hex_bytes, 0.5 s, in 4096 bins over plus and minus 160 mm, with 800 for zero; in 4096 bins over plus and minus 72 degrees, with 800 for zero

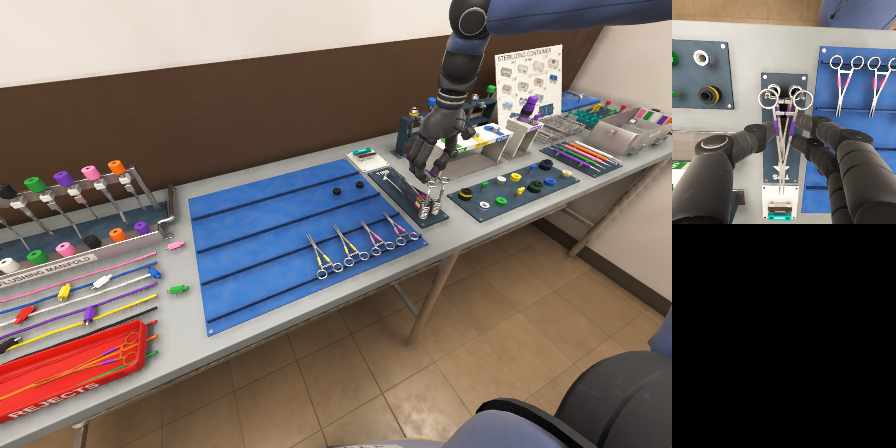R 250 410 620, -2 100 1, -91 -1 -41, 19, tips 0 -21 177, 15 22 178, -15 19 178. Base. Head -14 44. Camera 537, 0 70 71, 100 0 0

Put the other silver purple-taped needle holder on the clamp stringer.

80A7FF82B800800800F8E800800800800800800800800800800800800800800
